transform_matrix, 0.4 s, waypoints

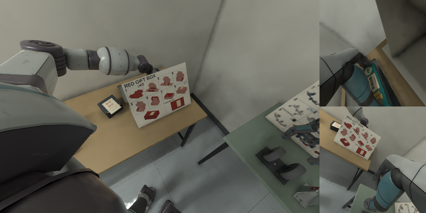R 463 -286 335, 0 1 -100, 57 82 0, 39, tips 21 17 153, 22 99 155, 8 54 93. L 728 421 40, 7 13 -99, -85 52 1, 119, tips 22 20 149, 30 -130 153, 6 -132 154. Base. Camera 133 38 721, 49 30 -82, 52 -85 0
right matrix: -0.820 0.572 -0.005 0.463 0.572 0.820 0.009 -0.286 0.009 0.004 -1.000 0.335; gripper: 0.039; thumb: 0.021 0.017 0.153; index: 0.022 0.099 0.155; middle: 0.008 0.054 0.093
left matrix: -0.516 -0.854 0.072 0.728 -0.844 0.521 0.129 0.421 -0.147 0.006 -0.989 0.040; gripper: 0.119; thumb: 0.022 0.020 0.149; index: 0.030 -0.130 0.153; middle: 0.006 -0.132 0.154
base: 0.000 0.000 0.000

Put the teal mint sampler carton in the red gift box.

right matrix: -0.820 0.572 -0.005 0.462 0.572 0.820 0.009 -0.286 0.009 0.004 -1.000 0.335; gripper: 0.040; middle: 0.009 0.055 0.093
left matrix: -0.516 -0.854 0.069 0.741 -0.844 0.521 0.129 0.442 -0.146 0.008 -0.989 0.068; gripper: 0.116; thumb: 0.022 0.016 0.151; index: 0.030 -0.127 0.155; middle: 0.006 -0.130 0.155
